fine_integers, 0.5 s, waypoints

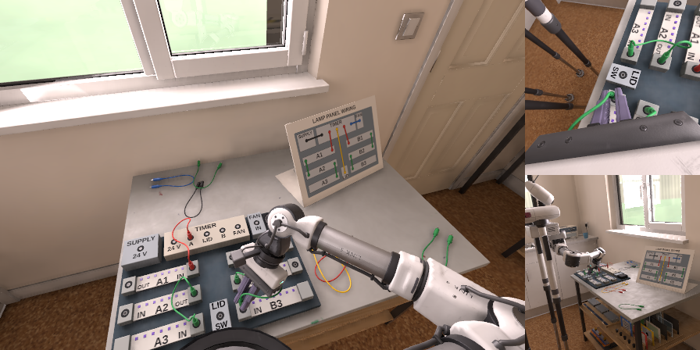R 449 -33 84, -30 54 -79, 87 50 1, 11. Base. Camera 249 -23 670, 70 -20 -69, -28 -96 0
44851,-3324,8425,-12648,-21956,-4426,1066,0,0,0

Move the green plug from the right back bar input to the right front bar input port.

44831,-3564,6925,-12648,-21956,-4423,21,-43,5,1
